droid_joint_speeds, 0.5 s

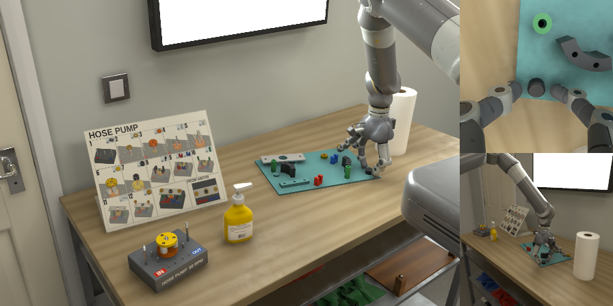R joints -6 60 -36 98 40 47 -64, 585 -195 861, 0 0 -100, 100 -10 0, 35, tips 0 -30 176, 30 123 159, 0 28 178, -30 124 157. Torso joints 875. Base. Camera -308 716 1535, 80 -38 -46, -44 -90 -1

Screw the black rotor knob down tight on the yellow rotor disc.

[0.00, 0.00, 0.00, 0.00, 0.00, 0.00, 0.00, 0.82, 0.000, 0.009, 0.000, 0.000, 0.000, 0.000, 0.000, -0.010, 0.000, 0.000, 0.000, 0.000, 0.000, 0.000, 0.000, 0.000]
